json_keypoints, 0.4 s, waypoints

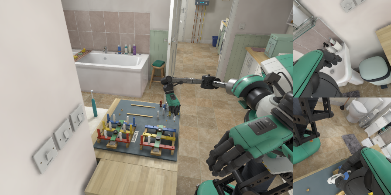R 437 -312 123, 0 0 -100, -33 94 0, 0, tips 15 39 124, 16 59 125, 6 44 68, -10 40 59, -21 40 54. L 472 346 483, 0 0 -100, -100 0 0, 96, tips 15 12 123, 21 -106 124, 4 -106 125, -13 -107 122, -28 -104 102. Base. Camera 707 603 831, -8 -84 -53, -100 9 1
{"right": {"points": [437.0, -311.9, 242.5, 440.4, -321.1, 122.5, 433.7, -302.3, 122.5], "thumb": [15.3, 38.8, 124.1], "index": [16.4, 59.4, 124.9], "middle": [6.4, 44.3, 67.6], "ring": [-9.6, 40.2, 59.2], "little": [-21.2, 39.9, 53.8]}, "left": {"points": [471.9, 346.6, 602.7, 413.9, 346.3, 482.7, 529.9, 346.3, 482.7], "thumb": [15.1, 12.0, 123.1], "index": [21.1, -105.7, 124.2], "middle": [4.0, -106.2, 125.3], "ring": [-12.5, -106.9, 121.5], "little": [-28.1, -104.4, 102.2]}, "base": [0.0, 0.0, 0.000]}

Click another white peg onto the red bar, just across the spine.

{"right": {"points": [476.3, -227.6, 246.8, 477.1, -235.9, 126.7, 475.8, -215.9, 127.0], "thumb": [16.3, 49.8, 120.4], "index": [17.8, 49.3, 121.5], "middle": [6.4, 44.3, 63.6], "ring": [-10.6, 42.0, 56.7], "little": [-21.3, 41.2, 51.1]}, "left": {"points": [472.2, 346.7, 602.6, 414.2, 346.4, 482.6, 530.2, 346.4, 482.6]}, "base": [0.0, -0.2, 0.000]}
